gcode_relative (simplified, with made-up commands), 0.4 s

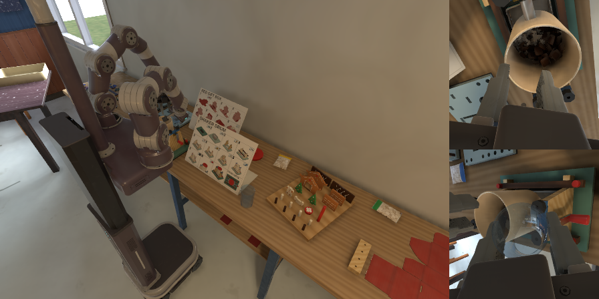R 403 111 265, 30 58 -76, 16 -81 -56, 49. L 411 233 258, -1 0 -100, -88 48 1, 33. Base. Camera -263 -820 993, 57 50 -65, 66 -75 0

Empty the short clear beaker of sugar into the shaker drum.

T1 G91 G1 X0.0 Y-2.3 Z0.2 A0.1 B0.0 C0.0 S44.8
T2 G91 G1 X0.0 Y-2.3 Z0.5
M100 (base) 21.4 -65.2 0.0
